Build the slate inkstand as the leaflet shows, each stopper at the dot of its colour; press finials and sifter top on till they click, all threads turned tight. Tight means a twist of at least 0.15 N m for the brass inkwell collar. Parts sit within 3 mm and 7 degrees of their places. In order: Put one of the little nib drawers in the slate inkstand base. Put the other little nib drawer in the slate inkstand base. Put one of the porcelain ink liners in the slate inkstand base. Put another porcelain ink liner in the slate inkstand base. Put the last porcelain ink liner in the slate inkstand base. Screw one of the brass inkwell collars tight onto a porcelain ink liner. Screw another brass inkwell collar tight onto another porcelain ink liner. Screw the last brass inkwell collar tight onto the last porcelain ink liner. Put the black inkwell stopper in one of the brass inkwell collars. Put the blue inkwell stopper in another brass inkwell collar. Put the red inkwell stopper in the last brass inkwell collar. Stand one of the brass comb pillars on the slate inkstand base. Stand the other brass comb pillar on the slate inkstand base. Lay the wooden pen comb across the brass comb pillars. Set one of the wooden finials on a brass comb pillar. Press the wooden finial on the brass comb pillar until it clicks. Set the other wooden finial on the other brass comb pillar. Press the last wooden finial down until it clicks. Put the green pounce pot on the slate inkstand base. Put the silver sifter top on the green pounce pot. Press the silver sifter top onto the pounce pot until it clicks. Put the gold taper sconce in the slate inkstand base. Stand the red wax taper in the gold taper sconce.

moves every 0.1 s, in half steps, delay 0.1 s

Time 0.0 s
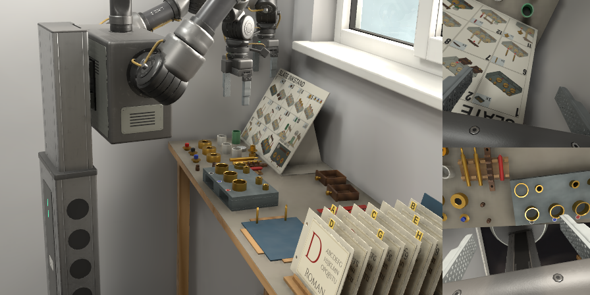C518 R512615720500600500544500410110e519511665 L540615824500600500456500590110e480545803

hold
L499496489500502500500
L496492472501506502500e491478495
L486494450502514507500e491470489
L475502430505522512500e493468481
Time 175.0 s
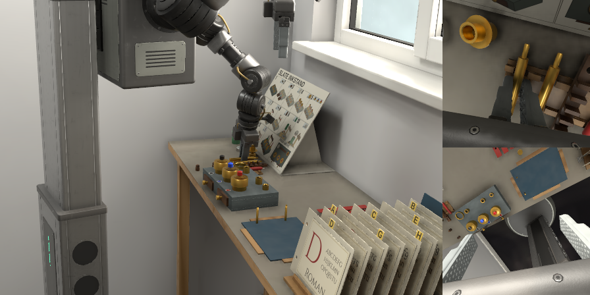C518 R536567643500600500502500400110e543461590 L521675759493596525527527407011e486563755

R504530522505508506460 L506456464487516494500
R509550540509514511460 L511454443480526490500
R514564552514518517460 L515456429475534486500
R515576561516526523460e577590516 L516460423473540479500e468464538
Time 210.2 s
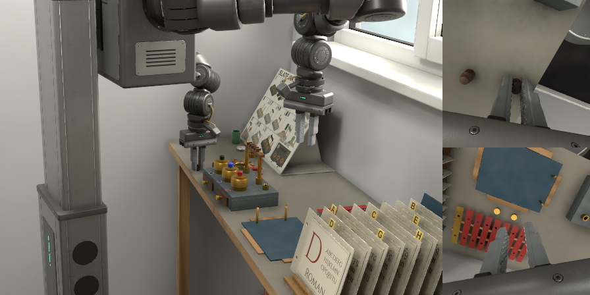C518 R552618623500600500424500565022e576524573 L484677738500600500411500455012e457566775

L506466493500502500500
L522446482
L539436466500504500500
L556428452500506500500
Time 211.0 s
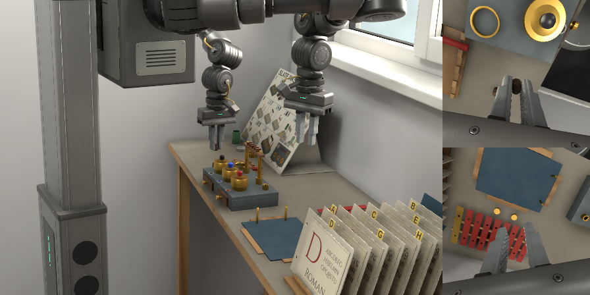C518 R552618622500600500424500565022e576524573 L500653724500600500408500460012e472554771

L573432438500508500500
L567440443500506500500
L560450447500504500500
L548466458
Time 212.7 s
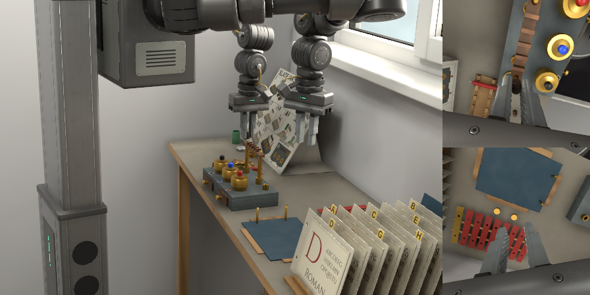C518 R552618623500600500424500565022e576524573 L521640706500600500406500466012e494543753

L500510500
L500510500
L500512500
L500514500
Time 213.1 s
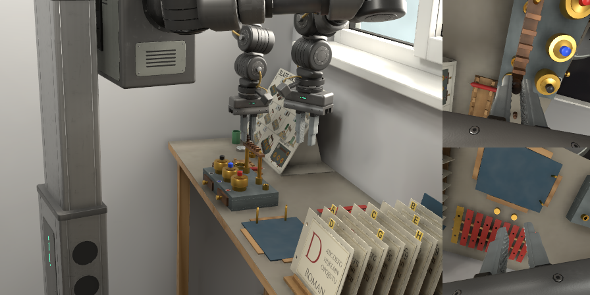C518 R552618622500600500424500565022e576524573 L521642706500600500406500466012e494545752

L500510500
hold
hold
hold
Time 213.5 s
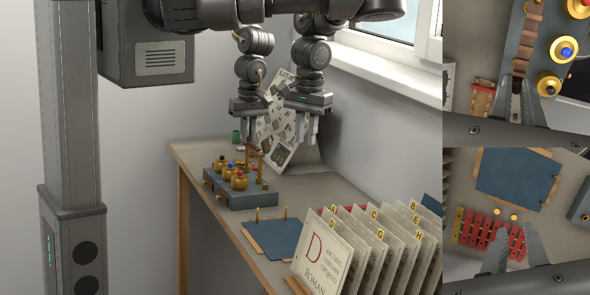C518 R552618622500600500424500565022e576524573 L521643706500600500406500466012e494546752

L499506502500500500512
hold
hold
hold
L499494498
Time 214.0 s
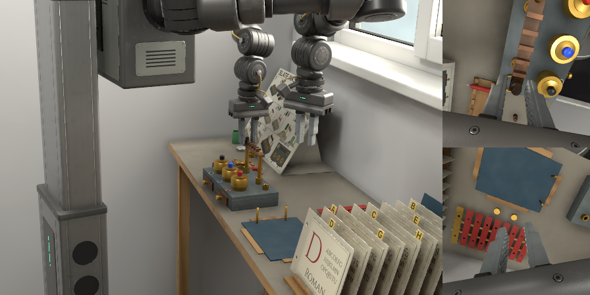C518 R552618623500600500424500565022e576524573 L521644706500600500406500466024e494547752

L499486498
L500478500
L500474500
L498476499
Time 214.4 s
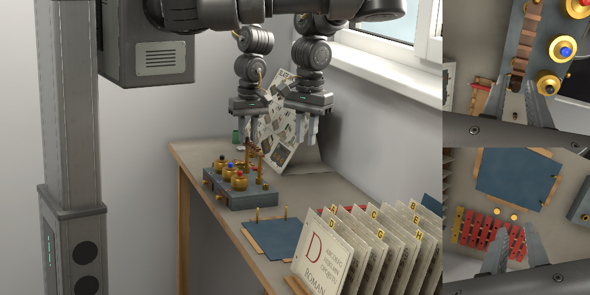C518 R552618622500600500424500565022e576524573 L521642706500600500406500466024e494545753

L496480501
L494488500
hold
hold
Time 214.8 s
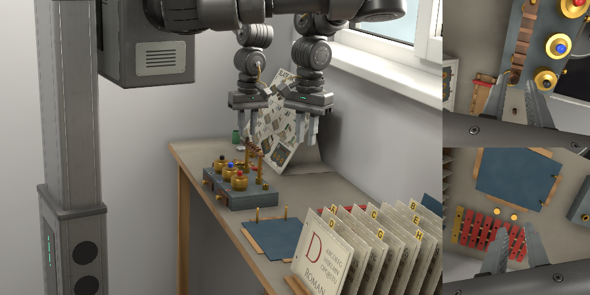C518 R552618622500600500424500565022e576524573 L521638706500600500406500466024e494542753

L500498500500500500476
hold
hold
L500500500
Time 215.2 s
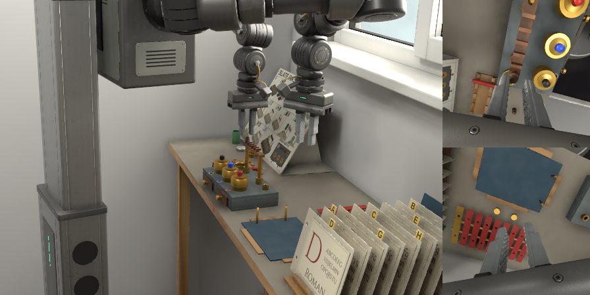C518 R552618623500600500424500565022e576524573 L520637706500600500406500466011e494542753

L500502500
L500508500
L500514500
L500516500
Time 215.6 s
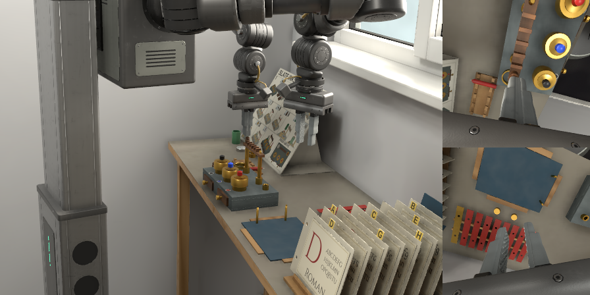C518 R552618622500600500424500565022e576524573 L520638706500600500406500466000e494543753

L500516500
L498522501
L498528501
L497534503
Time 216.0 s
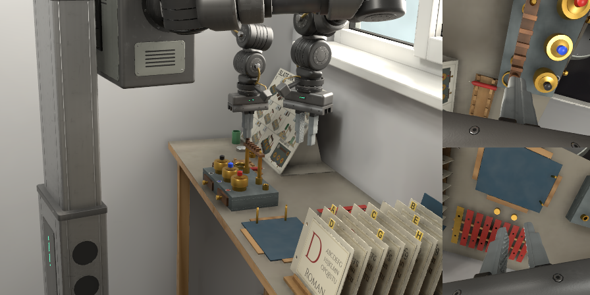C518 R552618622500600500424500565022e576524573 L521639705501600500406501466000e494544753

L497540503
L495542503
hold
hold
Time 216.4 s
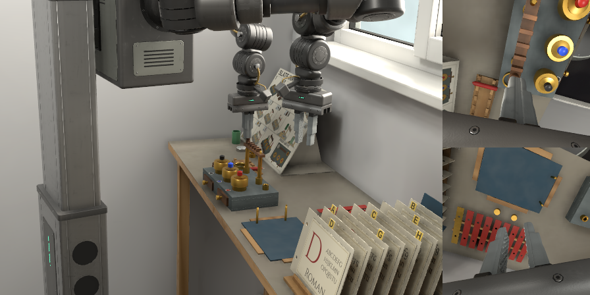C518 R551618622501600500424500565022e576524573 L521639705502600500406502466000e494544753

hold
L496524505
L496508505
L495490509
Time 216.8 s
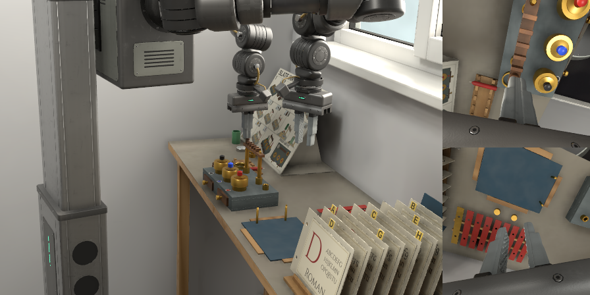C518 R552618622500600500424500565022e576525573 L521639705501600500406501466000e494544753

L490476514
L478480531500498500500
L466502551500496500529
L454532572500494500500
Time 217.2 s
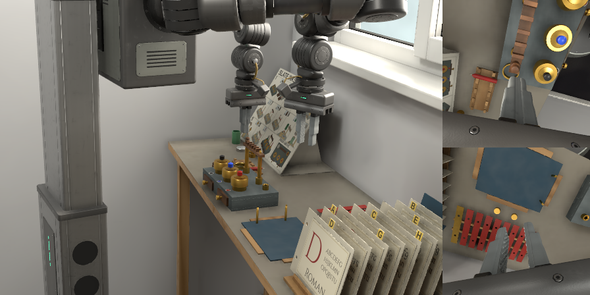C518 R552618622500600500424500565022e576524573 L518636710500600500406501465000e492541756

L450554585499494502500e432526561
L448566591500492500500e427532558
L449570589500492500500e424536553
L448570583500492500500e424538546
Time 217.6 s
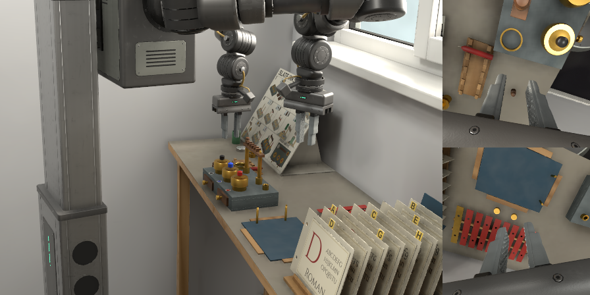C518 R552618623500600500424500565022e576524573 L508647727500600500408500461029e479546768

L452570578500494500500e431536536
L460562563500494500500
L468554551
L483542530
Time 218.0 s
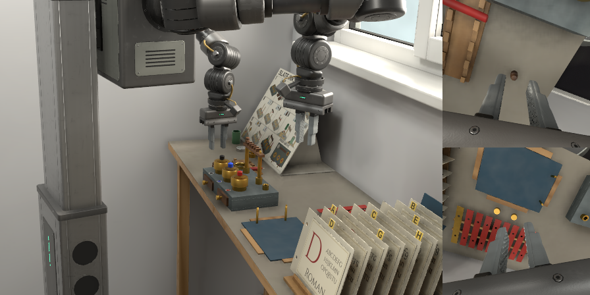C518 R552618623500600500424500565022e576524573 L499661742500600500410500457029e465553775

L491530516
L497516503
hold
hold
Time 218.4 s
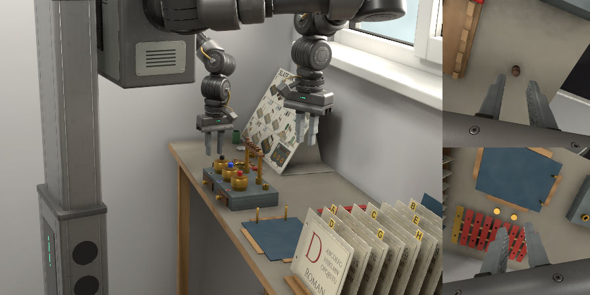C518 R552618623500600500424500565022e576524573 L497666745500600500410500457029e461557776

L500500500
L500502500
L501510498500498500500
L501522498
L501532498
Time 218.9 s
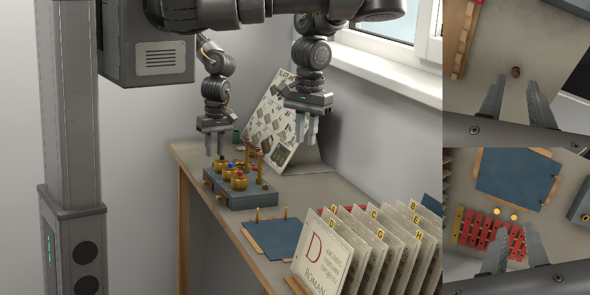C518 R552618623500600500424500565022e576524573 L497668745500600500410500456029e462558776

L502538499
L502536501
L500530500
L500518500
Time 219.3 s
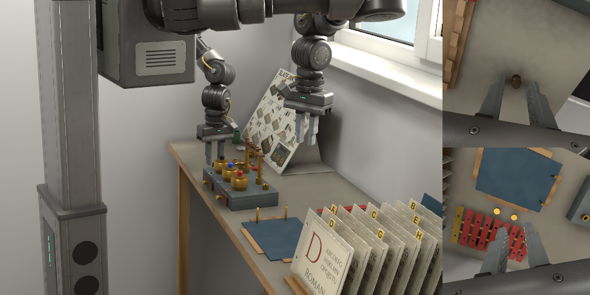C518 R552618623500600500424500565022e576524573 L497675745500600500410500456029e463563774

L498510499
L500504500
hold
hold
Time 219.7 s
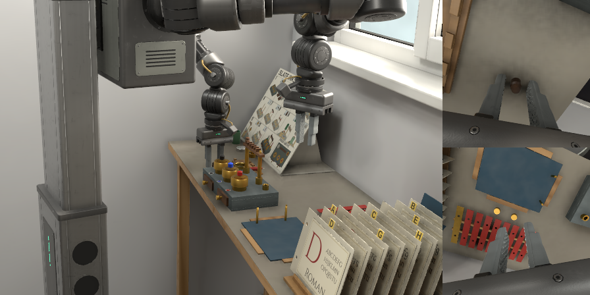C518 R552618623500600500424500565022e576524573 L497677745500600500410500456029e463564773

L500500500500500500478
hold
hold
hold
hold
